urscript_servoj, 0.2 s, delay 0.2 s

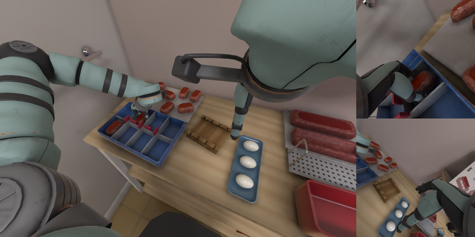R joints 142 45 -83 121 -113 101 -105, 342 23 302, 0 0 -100, 100 0 0, 81, tips 13 -10 103, 18 89 104, 3 90 105. L joints 98 78 -112 114 -144 105 -67, 442 398 31, 0 0 -100, -5 -100 0, 21, tips 13 -16 105, 13 -61 105, 5 -38 54. Torso joints 238. Base. Head 26 41. Camera 137 39 491, 59 33 -74, 43 -90 -6
servoj([2.4718, 0.7770, -1.4485, 2.1110, -1.9645, 1.7547, -1.8246]) # right
rq_move(0) # right
set_thumb([0.013, -0.010, 0.103]) # right
set_index([0.018, 0.089, 0.104]) # right
set_middle([0.003, 0.090, 0.105]) # right
servoj([1.7141, 1.3691, -1.9531, 1.9886, -2.5086, 1.8314, -1.1651]) # left
rq_move(188) # left
set_thumb([0.013, -0.016, 0.105]) # left
set_index([0.013, -0.061, 0.105]) # left
set_middle([0.005, -0.038, 0.054]) # left
set_torso([0.238])
set_base([0.000, 0.000, 0.0000])
set_head([0.4520, 0.7150])

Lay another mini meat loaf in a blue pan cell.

servoj([1.7093, 1.3646, -1.9521, 1.9848, -2.5085, 1.8278, -1.1611]) # left
set_thumb([0.013, -0.015, 0.105]) # left
set_index([0.013, -0.062, 0.105]) # left
set_base([0.000, 0.000, 0.0001])
